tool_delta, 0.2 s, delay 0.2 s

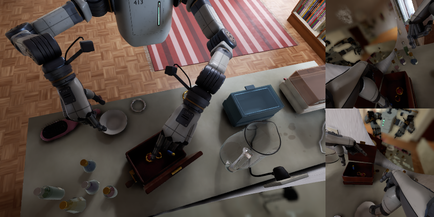R -163 494 240, 35 93 10, 19 3 -98, 49, tips 15 3 124, 15 91 125, 6 43 74, -10 40 66, -22 39 60. L 20 516 164, -28 93 -23, 46 34 82, 72, tips 15 12 123, 15 -106 124, 6 -43 74, -10 -40 66, -21 -39 60. Camera 682, 3 88 47, 100 -4 0

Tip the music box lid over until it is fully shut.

R500500500500500500499t501501500i501500500m500500500r500500500l500500500 L474515456506505487499t500500501i500500500m500500500l500500500
